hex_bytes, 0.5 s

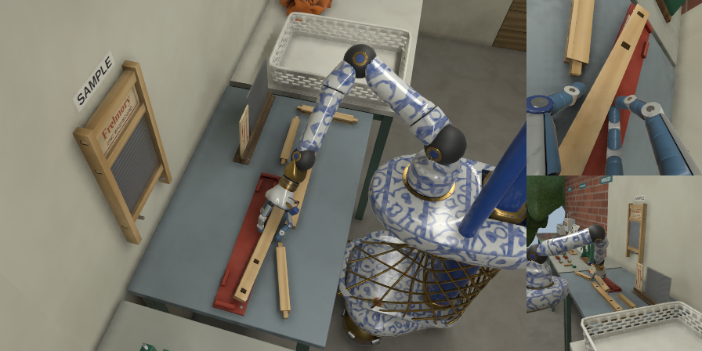R -14 1250 734, -48 68 -55, -87 -35 34, 33, tips 0 -54 146, 8 5 146, -8 5 146. Base. Camera 1291, -1 80 60, 100 1 0

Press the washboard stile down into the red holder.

7ED803817800800800D678009038047F37F280080E7F2800800800800
